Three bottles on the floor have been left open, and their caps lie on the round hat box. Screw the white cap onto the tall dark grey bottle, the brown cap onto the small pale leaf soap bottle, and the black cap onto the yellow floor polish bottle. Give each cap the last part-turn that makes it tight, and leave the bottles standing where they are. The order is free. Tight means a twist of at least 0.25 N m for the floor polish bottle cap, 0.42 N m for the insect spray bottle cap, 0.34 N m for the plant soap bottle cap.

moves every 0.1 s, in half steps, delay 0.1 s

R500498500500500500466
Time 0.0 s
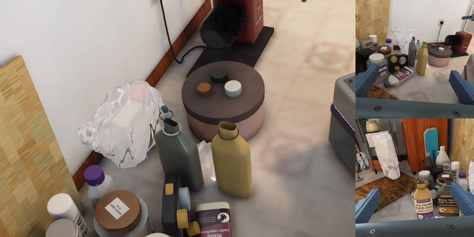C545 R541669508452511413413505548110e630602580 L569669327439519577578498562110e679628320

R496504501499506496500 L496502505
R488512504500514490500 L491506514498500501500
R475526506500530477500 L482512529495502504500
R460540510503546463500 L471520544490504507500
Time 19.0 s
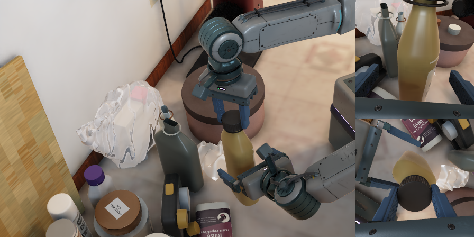C545 R504696432504600493414507551048e587646466 L508721424457543580588500547110e603642386

R487500547508456507500 L538462434
R489506538506452505500 L529468448
R493514528505450504500 L519478466
R496526518504450502500
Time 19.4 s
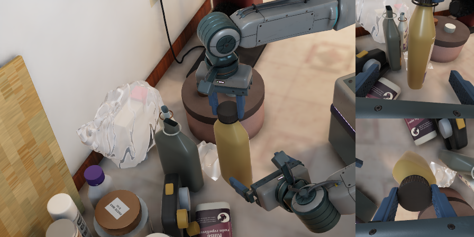C545 R502697440501600498405501531048e587647471 L514715413457543579588500547110e615647384

R498538511501450502500
R499546506501454502500
R500548503500462500500
R500546500500472500500
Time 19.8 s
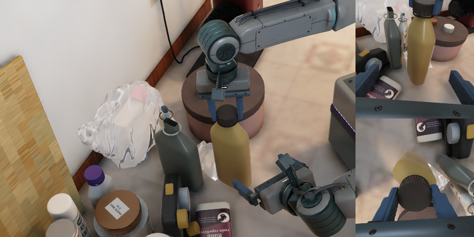C545 R501704443500600500400500502048e587647473 L515714411457543580588500547110e617648383

R500538500500482500500
R502528499
R502518499
R502510499
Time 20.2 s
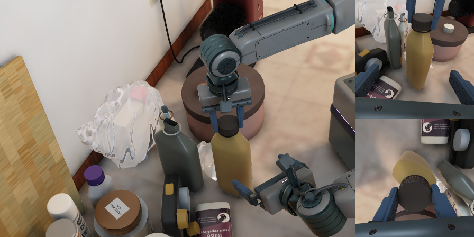C545 R501712443500600500401500489048e586647473 L515714411457543580588500547110e617648383

R500502500
hold
hold
R500500500501500502528
hold
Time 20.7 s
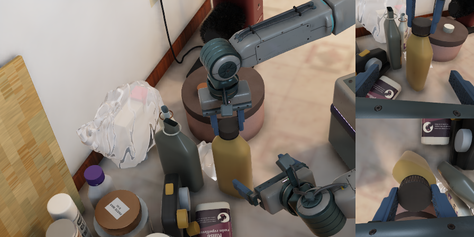C545 R501714443500600500401500489048e585647473 L515714411457543580588500547110e617648383

hold
hold
R503500500
hold
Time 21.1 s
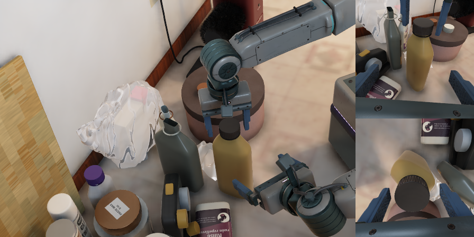C545 R501714443500600500401500489076e585647473 L515714411457543580588500547110e617648383

R503496500
R501484502500496500500
R499468506500490500500
R497454522500472500500
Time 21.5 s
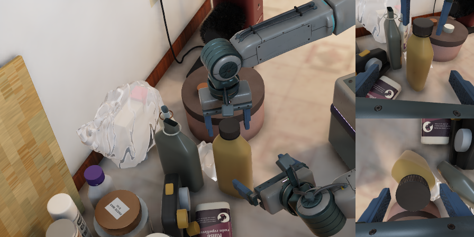C545 R501713443500600500401500488076e586647473 L515714411457543580588500547110e617648383

R489446546500454500500
R483450580500428500500
R475460611500408500500
R472484636500392500500
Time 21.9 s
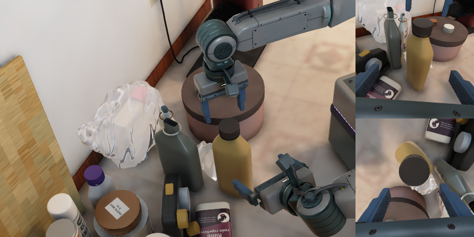C545 R499706451500600500408500460076e586648478 L515714411457543580588500547110e617648383

R468508648500384500500
R468538651500380500500
R467558649500378500500
R468576644500378500500
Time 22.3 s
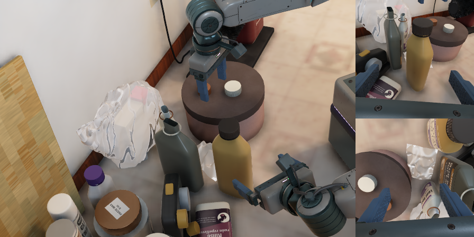C545 R494708475500600500452500412076e582648497 L515714411457543580588500547110e617648383

R468584638500380500500
R473584628501388502500
R476576612501402502500
R483556585501424502500
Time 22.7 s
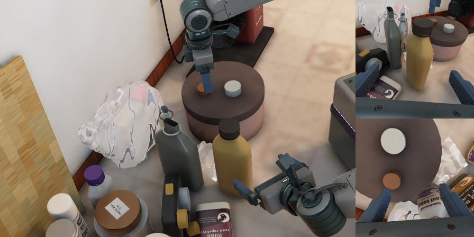C545 R489722498500600500517499401076e576644511 L515714411457543580588500547110e617648383

R487538560501446502500
R494520532501470502500
R496506515501486502500
hold
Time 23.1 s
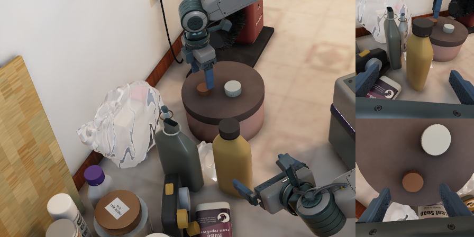C545 R487729508500600500546500411076e571642515 L515714411457543580588500547110e617648383

hold
hold
R500506500500500500490
R500514500
R500530500
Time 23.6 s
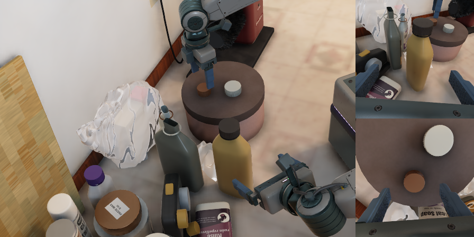C545 R487729508500600500546500411076e571642515 L515714411457543580588500547110e617648383

R500540500
R500546500
R500544500
R500536500
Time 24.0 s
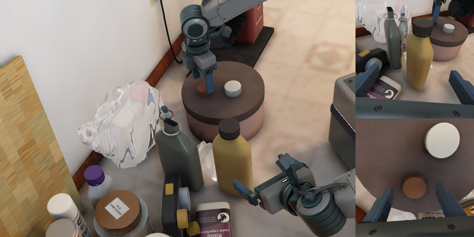C545 R487736508500600500547500411066e568641512 L515714411457543580588500547110e617648383

R500524500
R500512500
hold
hold
